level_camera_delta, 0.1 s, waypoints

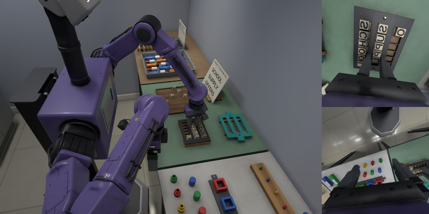R -22 583 388, 0 100 0, -3 0 100, 94. L 170 774 700, 0 100 0, -99 0 -16, 27. Base. Camera 819, 1 69 73, 100 -1 0

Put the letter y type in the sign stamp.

R500500500 L499488501500502500500 B500500501
